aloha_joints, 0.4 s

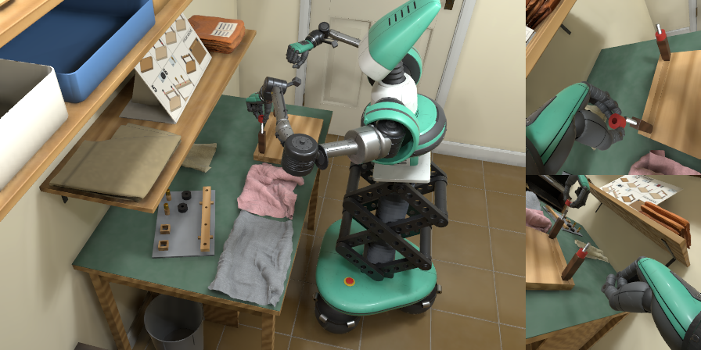R joints -5 65 27 91 128 -69 -70, 477 -417 163, 31 41 -86, 53 68 51, 0, tips 35 65 102, 20 42 64, 5 40 64, -10 38 59, -22 37 55. L joints 107 43 -89 112 79 -60 30, 501 17 206, 0 0 -100, -72 69 0, 19, tips 15 -29 124, 24 -63 126, 6 -63 125, -10 -43 56, -22 -42 51. Torso joints 197. Base. Camera 133 1469 1286, 18 -72 -67, -97 -25 0
[1.867, 0.743, -1.548, 1.959, 1.375, -1.056, 0.524, 0.20, 0.015, -0.029, 0.124, 0.024, -0.063, 0.126, 0.006, -0.063, 0.125, -0.010, -0.043, 0.056, -0.022, -0.042, 0.051, -0.091, 1.142, 0.465, 1.583, 2.236, -1.203, -1.220, 0.00, 0.035, 0.065, 0.102, 0.020, 0.042, 0.064, 0.005, 0.040, 0.064, -0.010, 0.038, 0.059, -0.022, 0.037, 0.055, 0.197, 0.000, 0.000, 0.000]

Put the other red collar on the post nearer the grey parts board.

[1.854, 0.716, -1.551, 1.946, 1.362, -1.045, 0.524, 0.04, 0.015, -0.038, 0.122, 0.023, -0.057, 0.124, 0.006, -0.060, 0.124, -0.011, -0.042, 0.057, -0.022, -0.042, 0.051, -0.091, 1.142, 0.466, 1.583, 2.235, -1.203, -1.219, 0.00, 0.035, 0.065, 0.103, 0.020, 0.042, 0.064, 0.005, 0.040, 0.064, -0.009, 0.037, 0.059, -0.021, 0.037, 0.055, 0.197, 0.000, 0.000, 0.000]
